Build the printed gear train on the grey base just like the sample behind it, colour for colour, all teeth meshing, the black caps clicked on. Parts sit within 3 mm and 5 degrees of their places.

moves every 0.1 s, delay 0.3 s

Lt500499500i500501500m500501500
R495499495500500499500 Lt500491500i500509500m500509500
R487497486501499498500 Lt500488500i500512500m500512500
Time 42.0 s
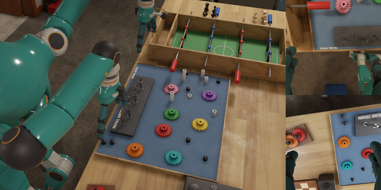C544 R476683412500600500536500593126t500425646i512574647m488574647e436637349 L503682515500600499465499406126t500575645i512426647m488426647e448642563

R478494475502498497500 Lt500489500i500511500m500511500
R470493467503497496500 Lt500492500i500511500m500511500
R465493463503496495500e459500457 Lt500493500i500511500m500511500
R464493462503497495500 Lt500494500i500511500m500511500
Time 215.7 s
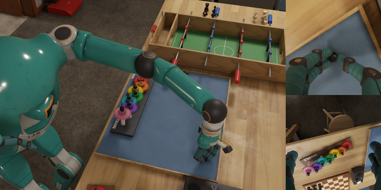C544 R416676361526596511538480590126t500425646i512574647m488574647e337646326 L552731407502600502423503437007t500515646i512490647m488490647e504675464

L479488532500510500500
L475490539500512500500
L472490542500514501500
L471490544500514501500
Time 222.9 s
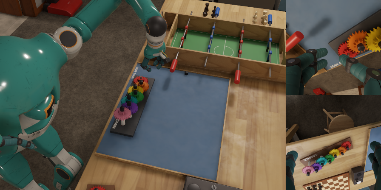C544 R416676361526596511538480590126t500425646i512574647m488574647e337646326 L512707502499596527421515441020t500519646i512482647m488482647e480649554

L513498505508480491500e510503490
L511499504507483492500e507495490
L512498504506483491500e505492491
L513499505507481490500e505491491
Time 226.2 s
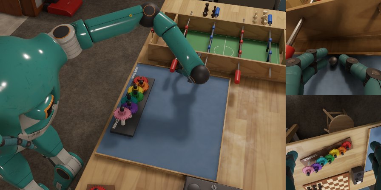C544 R416676361526596511538480590126t500425646i512574647m488574647e337646326 L550730521495560580594530483020t500519646i512482647m488482647e505658519

hold
Lt500495500i500505500m500505500
Lt500495500i500505500m500505500
Lt500499500i500505500m500501500
Li500505500
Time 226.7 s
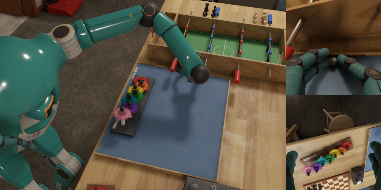C544 R416676361526596511538480590126t500425646i512574647m488574647e337646326 L550730522495560580594530483013t500515646i512485647m488485647e505658519

Lt500501499i500505500
Li500505500
Lt500497499i500501499m500503499
Lt500495499i500501499m500504499
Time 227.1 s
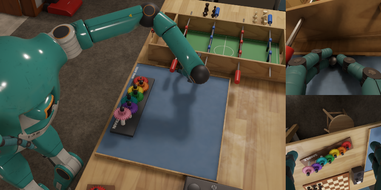C544 R416676361526596511538480590126t500425646i512574647m488574647e337646326 L550730522495560580594530483009t500515646i512491647m488485647e505658519

L500499500
L500495500
L500490500m500505498
L500485500
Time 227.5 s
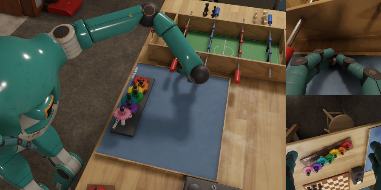C544 R416676361526596511538480590126t500425646i512574647m488574647e337646326 L550730522495560580594530483006t500513645i512493646m488485647e505658519

L500484499
L501493493
L501504488
L501511488
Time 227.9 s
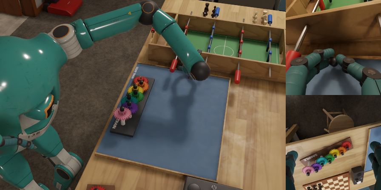C544 R416676361526596511538480590126t500425646i512574647m488574647e337646326 L550724521495560580594530483006t500513645i512493646m488486647e504656521

L501513491
L501511495
L500507498
L500504499
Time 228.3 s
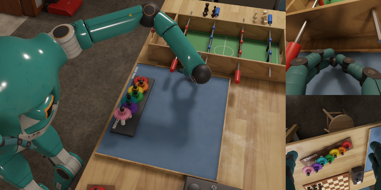C544 R416676361526596511538480590126t500425646i512574647m488574647e337646326 L550727517495560580594530483006t500513645i512493646m488486647e506657518

L500503499t500498500m500503499
Lt500499500m500501500
Lt500501500i500499500m500499500
Lt500502500i500497500m500498500
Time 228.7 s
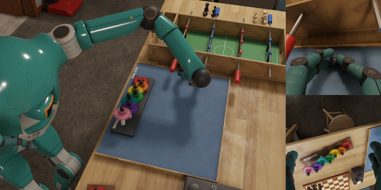C544 R416676361526596511538480590126t500425646i512574647m488574647e337646326 L550730516495560580594530483006t500513645i512493646m488486647e506659516

Lt500504499i500496500m500496499
Lt500505499i500494500m500496499
Lt500506500i500491501
Lm500499500
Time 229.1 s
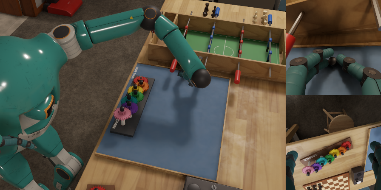C544 R416676361526596511538480590126t500425646i512574647m488574647e337646326 L550730516495560580594530483010t500515646i512491646m488484647e506659516

Lt500504501i500494500
Lt500504501i500497500
L501500500t500504501
L501498497t500504501
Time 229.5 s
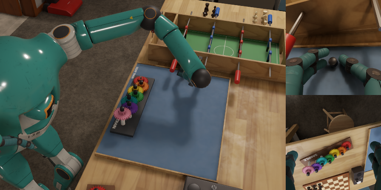C544 R416676361526596511538480590126t500425646i512574647m488574647e337646326 L550730516495560580594530483019t500518645i512484647m488481647e506659516

L501496493t500504501
L501494491t500501500
L501492489t500498500
L501491488e501495491
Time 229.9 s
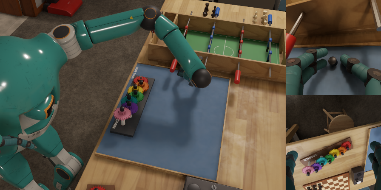C544 R416676361526596511538480590126t500425646i512574647m488574647e337646326 L551729515495560580594530483023t500522646i512482646m488481647e507659515

L500491488e501494491
L500495493
hold
L500500500
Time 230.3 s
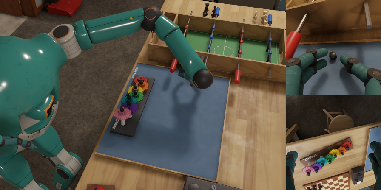C544 R416675361526596511538480590126t500425646i512574647m488574647e337646326 L551725510495560580594530483022t500520646i512482646m488481647e507657511

hold
hold
L500500501498501501500t500499500i500501500m500501500
L500499504490507507500
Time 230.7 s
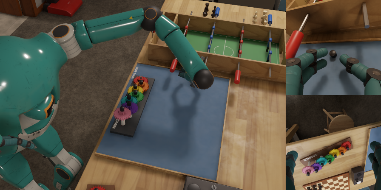C544 R416676361526596511538480590126t500425646i512574647m488574647e336646326 L551725509495560580594530483022t500520646i512482646m488481647e507657511

L499498506480513513500t500499500
L498497508476516514500m500501500
L499497508475518513500
L499498508475520512500
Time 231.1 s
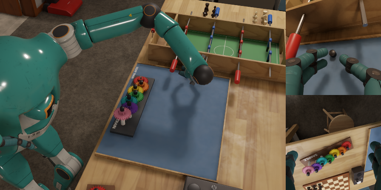C544 R416676361526596511538480590126t500425646i512574647m488574647e336646326 L551725510496571570588536469020t500519646i512483646m488482647e505654518

L499499508475521510500
L499499508476521508500
L499499509476522506500
L499500508476523504500
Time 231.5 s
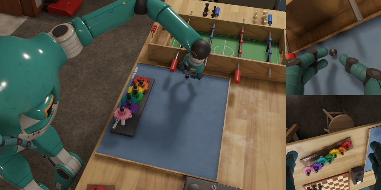C544 R416676361526596511538479590126t500425646i512574647m488574647e336646326 L550724513497589545569534436019t500519646i512483646m488482647e499652532

L499501508477522502500
L500500505486514500500
L500500502495505500500
hold
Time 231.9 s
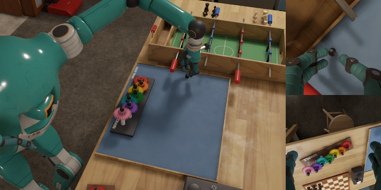C544 R416676361526596511538479590126t500425646i512574647m488574647e336646326 L550724515499599511541510409019t500519646i512483646m488482647e489652546

hold
L499506501
L499512501
L499513500
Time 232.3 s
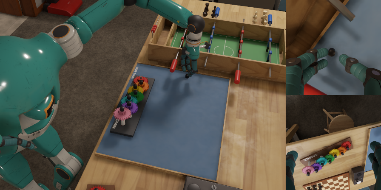C544 R416676361526596511538480590126t500425646i512574647m488574647e336646326 L550724516499600502533502406019t500519646i512483646m488482647e486652550

L500510500
L500507500
L500504500t500495500i500504500m500504500
L500502500i500505500m500505500
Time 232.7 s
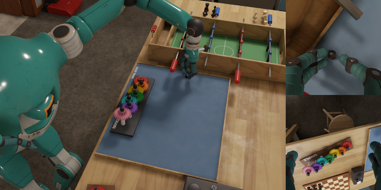C544 R416676361526596511538480590126t500425646i512574647m488574647e336646326 L550729516499600502533502406019t500519646i512483646m488482647e486653550

Lt500494500m500505500
Lt500494500i500505500m500505500
Lt500494500i500505500m500505500
Lt500499500i500505500m500501500
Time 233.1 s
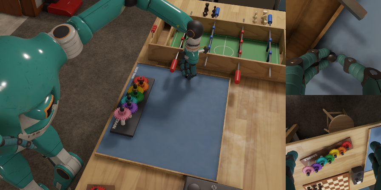C544 R416676361526596511538480590126t500425646i512574647m488574647e336646326 L550730516499600502533502406012t500515646i512486647m488486647e486653549

Lt500496498i500502499m500503499
Lm500503498
L500499500
L499489500500499500500
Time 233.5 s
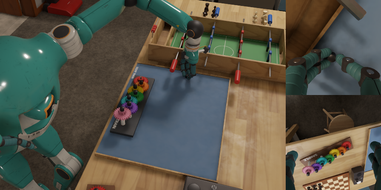C544 R416676361526596511538480590126t500425646i512574647m488574647e336646326 L550730516499600502533502406008t500513647i512489647m488488647e486653549

L498475499500498500500i500503499
L494462498500497500500
L489453497500494500500
L479454495500489500500
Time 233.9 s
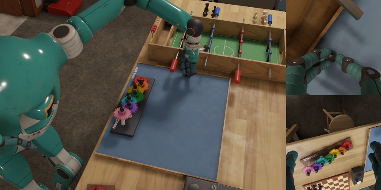C544 R416676361526596511538480590126t500425646i512574647m488574647e336646326 L550727516499600502534502406007t500512646i512488647m488488647e486653550

L469462493500484501500
L459477490500477501500e482504516
L451491488500473501500
L448504487500472501500
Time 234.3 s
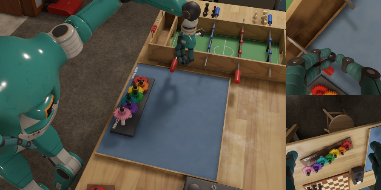C544 R416676361526596511538480590126t500425646i512574647m488574647e336646326 L542708514500600502546502411007t500512646i512488647m488488646e481651554

L448512488500472501500
L449517488500472501500
L451519488500473501500e480509513
L461519490499479501500e484506509
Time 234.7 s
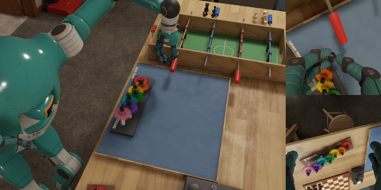C544 R416675361526596511538480590126t500425646i512574647m488574647e337646326 L521705509499600502577502436007t500512646i512488647m488488646e472653562

L473517493499485501500e489504506
L484513496499491502500
L492508497499496501500
L497505499
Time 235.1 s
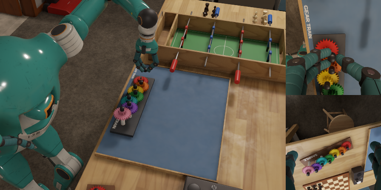C544 R416676361526596511538480590126t500425646i512574647m488574647e337646326 L502713505498600501594502467007t500512646i512488647m488488646e463656567

hold
L500500500
hold
L500500500
